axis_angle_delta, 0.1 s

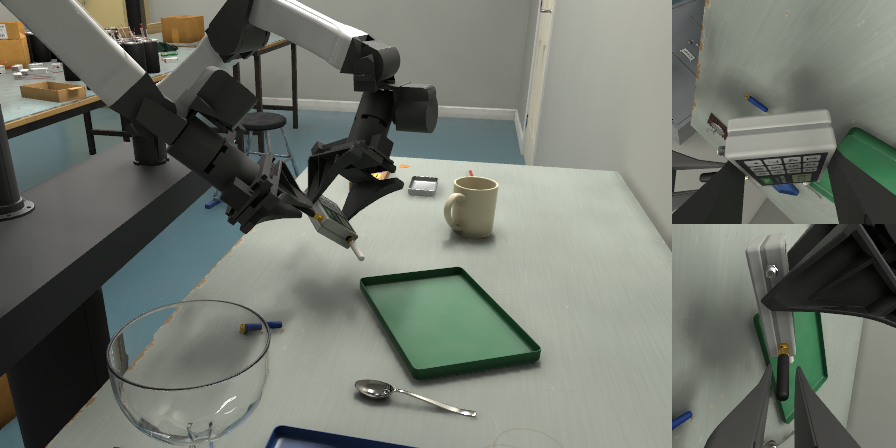R 439 -16 146, 71 24 -66, 69 -1 73, 19. L 461 61 111, -18 -67 -72, 64 47 -60, 65. Camera 620 -790 448, -15 91 -38, 99 17 0

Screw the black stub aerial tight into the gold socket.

right position: 0.2 0.1 0.2; rotation: -0.24 -0.90 0.37 1.0; gripper: 2.7
left position: 0.0 0.0 0.0; rotation: 0.79 0.13 0.60 0.1; gripper: 5.4
